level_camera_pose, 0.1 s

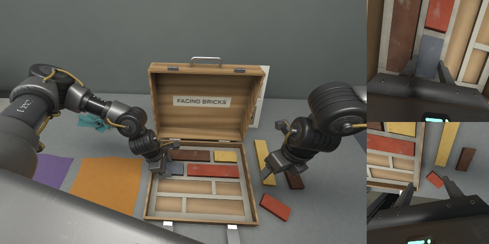R 288 526 217, 0 100 0, 94 0 34, 74. L -60 677 295, 33 94 -1, -4 0 -100, 50. Base. Head 17 52. Camera 707, 0 78 62, 100 0 0
R572631304500600500594500534074 L485669324533594499496500400050 B500500500 E500500

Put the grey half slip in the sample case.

L485670324532595499499499400040 E499500
